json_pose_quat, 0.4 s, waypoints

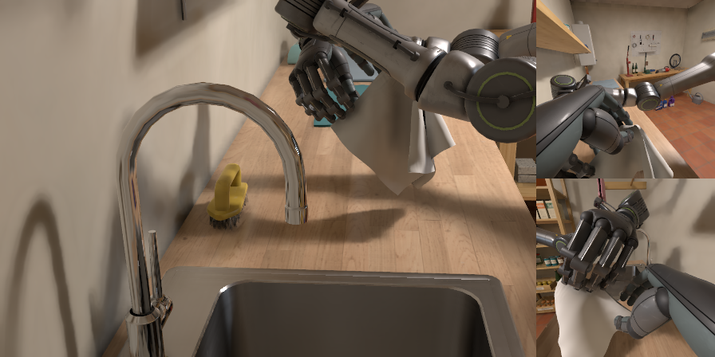R 697 -216 200, -52 42 -74, 39 89 24, 30, tips 18 32 148, 25 80 149, 4 80 149, -15 80 145, -33 82 130. L 615 -201 273, -56 -25 -79, 1 95 -30, 4, tips 18 -47 146, 25 -68 149, 5 -69 148, -15 -65 145, -33 -67 130. Camera 653 1013 527, 15 -92 -35, -99 -14 -4
{"right": {"position": [0.697, -0.216, 0.200], "rotation": [0.310, -0.149, -0.922, -0.178], "gripper": 0.030, "thumb": [0.018, 0.032, 0.148], "index": [0.025, 0.080, 0.149], "middle": [0.004, 0.080, 0.149], "ring": [-0.015, 0.080, 0.145], "little": [-0.033, 0.082, 0.130]}, "left": {"position": [0.615, -0.201, 0.273], "rotation": [0.287, -0.049, -0.945, 0.146], "gripper": 0.004, "thumb": [0.018, -0.047, 0.146], "index": [0.025, -0.068, 0.149], "middle": [0.005, -0.069, 0.148], "ring": [-0.015, -0.065, 0.145], "little": [-0.033, -0.067, 0.130]}}

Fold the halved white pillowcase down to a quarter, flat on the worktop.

{"right": {"position": [0.690, -0.212, 0.191], "rotation": [0.366, -0.166, -0.892, -0.206], "thumb": [0.018, 0.031, 0.148], "index": [0.025, 0.080, 0.150], "middle": [0.005, 0.080, 0.150], "ring": [-0.015, 0.081, 0.145]}, "left": {"gripper": 0.000, "thumb": [0.019, -0.052, 0.144], "index": [0.025, -0.063, 0.147], "little": [-0.033, -0.068, 0.130]}}
